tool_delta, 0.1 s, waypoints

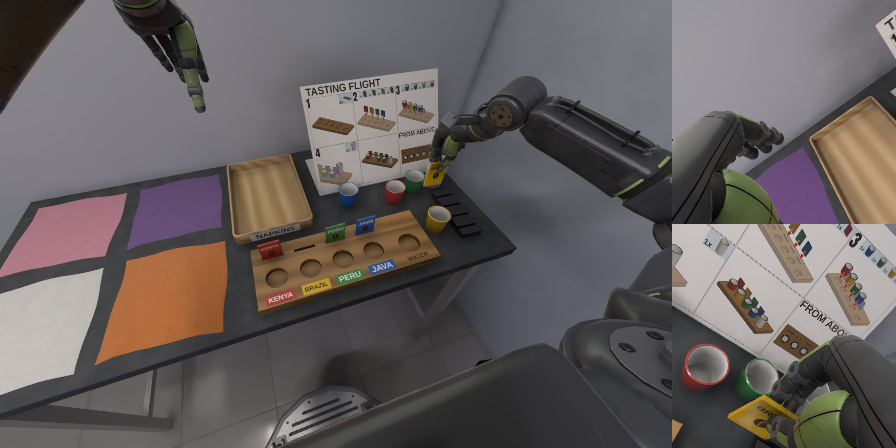R 254 391 517, 0 100 0, -24 0 97, 0, tips 15 40 124, 24 55 125, 6 55 125, -10 43 56, -22 42 50. L -226 181 443, 0 100 0, 31 0 -95, 96, tips 15 12 123, 21 -106 124, 4 -106 125, -13 -107 122, -28 -104 102. Base. Head -18 50. Camera 553, 0 77 64, 100 0 0

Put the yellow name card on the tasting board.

R583477500501500501500t502517493i498492497m499492496r500500500l501499500 L501500500500500500500 B500500500 E499500
